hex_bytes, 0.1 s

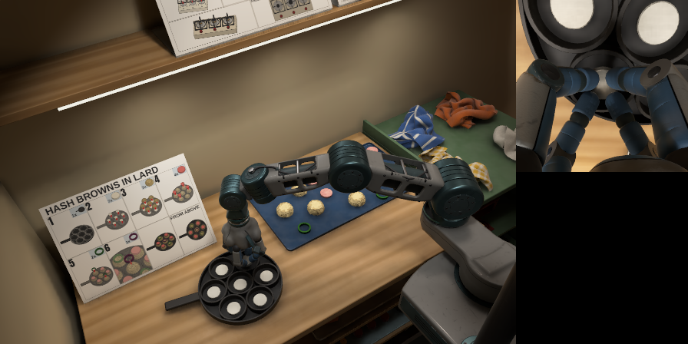R -129 983 749, 0 100 0, -96 0 29, 17, tips 0 -17 157, 19 0 158, 0 19 158, -18 0 158. Base. Camera 1024, -6 66 75, 100 9 0

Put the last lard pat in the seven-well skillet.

7F9804820800800800FBB800800800800800800800800800800800800800800800
